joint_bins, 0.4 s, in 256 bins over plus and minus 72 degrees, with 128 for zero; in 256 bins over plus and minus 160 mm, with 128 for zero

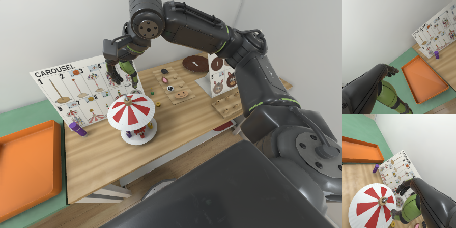R joints 90 38 -67 115 76 -82 39, 449 -59 302, 1 0 -100, 80 60 1, 45, tips 15 17 124, 23 77 125, 7 78 125, -10 40 66, -21 39 60. L joints -38 85 87 107 92 -102 12, 331 484 396, -1 0 -100, -100 0 1, 96, tips 15 12 123, 21 -106 124, 4 -106 125, -13 -107 122, -28 -104 102. Torso joints 424. Base. Head -29 54. Camera 85 -32 583, 51 -28 -81, -48 -88 0

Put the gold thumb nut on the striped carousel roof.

126 138 136 102 145 130 82 121 128 128 128 128 128 128 128 128 128 128 128 128 128 128 128 128 128 128 128 128 128 128 255 128 128 128 128 128 128 128 128 128 128 128 128 128 128 128 128 128 128 128 128 128
